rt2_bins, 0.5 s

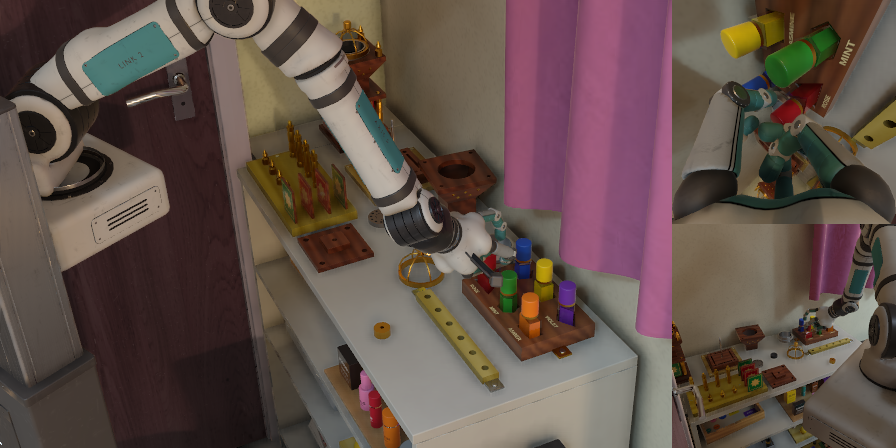R 539 -423 89, 72 1 -70, -23 95 -22, 31, tips 0 -26 146, -22 7 87, -9 -14 111, -15 22 147, -39 -13 146. Base. Camera -594 -1286 1115, 57 61 -55, 69 -72 -8

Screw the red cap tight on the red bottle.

0 128 126 128 128 127 191 202 128 128 128 128 128 128 128 128 128 128 128 128 128 128 128 128 128 128
